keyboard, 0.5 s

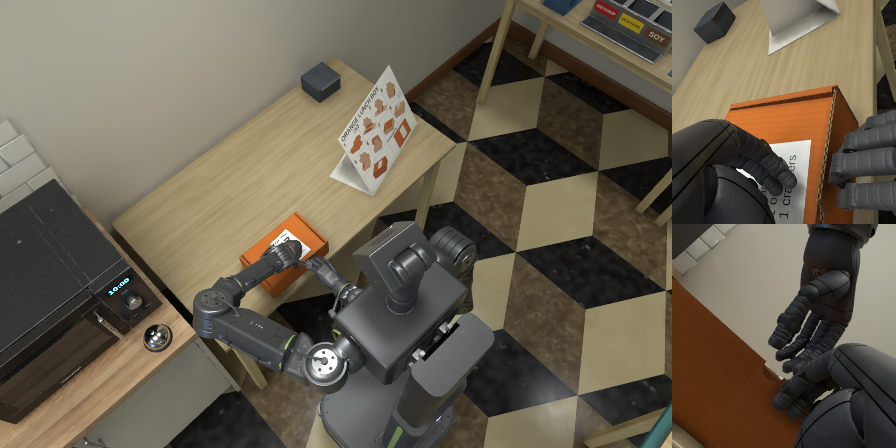R -109 1605 713, -51 69 51, -49 -72 49, 36, tips 12 16 105, 18 63 105, 3 65 105, -11 64 102, -23 66 92. L -155 1552 730, 6 99 -9, -8 -8 -99, 32, tips 12 -18 105, 18 -61 106, 3 -65 107, -10 -61 102, -23 -63 92. Base. Camera 2437, -2 87 48, 100 2 0

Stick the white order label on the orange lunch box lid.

R> d47 r55 w39 k7 q13 l7 z15 thumb 0 -2 0 index 0 2 0 middle 0 -1 1 ring 0 3 0 little -1 3 0 L> a74 r56 s104 i16 q7 l3 z18 thumb 0 3 0 index 0 -3 0 middle 0 2 -1 ring 0 -4 0 little 0 -3 0
